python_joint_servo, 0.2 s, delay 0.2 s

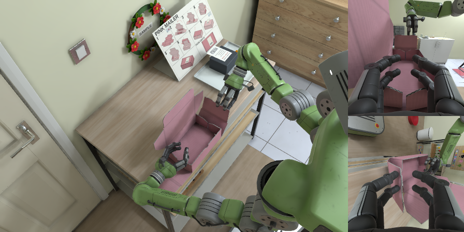R joints 23 -10 83 27 113 -154 -33, 487 -184 149, -3 74 -67, 0 67 74, 28, tips 18 -23 147, 18 21 146, -18 22 146, -18 -23 147. L joints 17 8 36 31 132 -132 32, 518 79 95, 1 -100 -5, -100 -1 0, 24, tips 19 20 147, 18 -20 146, -18 -20 147, -18 20 147. Torso joints 717. Base. Camera 71 532 1265, 41 -40 -82, -77 -63 -8
right.servo_j([0.395, -0.171, 1.441, 0.470, 1.976, -2.689, -0.577])
right.gripper.move(0.028)
right.move_thumb(0.018, -0.023, 0.147)
right.move_index(0.018, 0.021, 0.146)
right.move_middle(-0.018, 0.022, 0.146)
right.move_ring(-0.018, -0.023, 0.147)
left.servo_j([0.296, 0.145, 0.629, 0.536, 2.298, -2.311, 0.562])
left.gripper.move(0.024)
left.move_thumb(0.019, 0.020, 0.147)
left.move_index(0.018, -0.020, 0.146)
left.move_middle(-0.018, -0.020, 0.147)
left.move_ring(-0.018, 0.020, 0.147)
torso.move(0.717)
base.move(0.000, 0.000, 0.000)

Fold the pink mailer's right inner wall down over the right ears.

right.servo_j([0.505, 0.151, 1.061, 0.353, 1.895, -2.588, -0.858])
right.gripper.move(0.030)
right.move_thumb(0.018, -0.023, 0.146)
right.move_index(0.018, 0.022, 0.146)
right.move_middle(-0.018, 0.023, 0.146)
right.move_ring(-0.018, -0.024, 0.147)
left.servo_j([0.296, 0.161, 0.603, 0.517, 2.305, -2.316, 0.541])
left.move_index(0.018, -0.020, 0.147)
left.move_ring(-0.018, 0.022, 0.146)
